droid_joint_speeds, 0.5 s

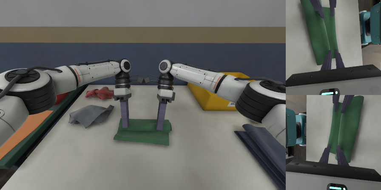R joints 90 12 -92 54 117 -106 -40, 468 -74 57, -50 12 -86, 86 -6 -51, 26. L joints 96 6 -109 45 129 -104 -55, 477 78 56, -51 -6 -86, -86 6 51, 15. Torso joints 283. Base. Head 0 36. Camera 158 0 449, 81 0 -58, 0 -100 0

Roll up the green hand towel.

[0.21, 0.23, -0.05, 0.57, -0.10, 0.31, 0.24, 0.77, 0.29, 0.27, -0.04, 0.65, -0.08, 0.41, 0.23, 0.78, -0.002, 0.000, 0.000, 0.000, 0.00, 0.00]
